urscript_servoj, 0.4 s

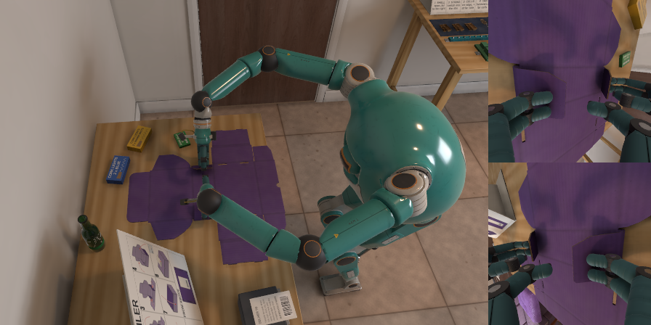R joints 113 55 -83 69 128 -59 120, 647 -60 54, 4 61 -79, 0 -79 -61, 45, tips 0 -31 129, 12 30 131, -12 32 131. L joints 100 50 -56 69 -73 71 -53, 646 55 54, 4 -60 -80, 0 -80 61, 46, tips 0 32 129, 12 -30 131, -12 -33 131. Torso joints 359. Base. Camera 639 790 1172, -10 -61 -79, -99 12 3
servoj([1.9701, 0.9517, -1.4459, 1.2082, 2.2277, -1.0308, 2.0900]) # right
rq_move(163) # right
set_thumb([0.000, -0.031, 0.129]) # right
set_index([0.012, 0.030, 0.131]) # right
set_middle([-0.012, 0.032, 0.131]) # right
servoj([1.7447, 0.8659, -0.9858, 1.2021, -1.2786, 1.2400, -0.9300]) # left
rq_move(162) # left
set_thumb([0.000, 0.032, 0.129]) # left
set_index([0.012, -0.030, 0.131]) # left
set_middle([-0.012, -0.033, 0.131]) # left
set_torso([0.359])
set_base([0.000, 0.000, 0.0000])

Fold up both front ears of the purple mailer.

servoj([2.1308, 1.1043, -1.5895, 1.4714, 2.0756, -1.1054, 2.2998]) # right
rq_move(164) # right
set_thumb([0.000, -0.031, 0.130]) # right
set_index([0.012, 0.031, 0.131]) # right
set_middle([-0.012, 0.031, 0.131]) # right
servoj([1.8098, 1.0320, -1.0581, 1.4616, -1.3702, 1.3695, -0.7426]) # left
rq_move(164) # left
set_middle([-0.012, -0.031, 0.130]) # left
set_base([0.000, 0.000, 0.0002])
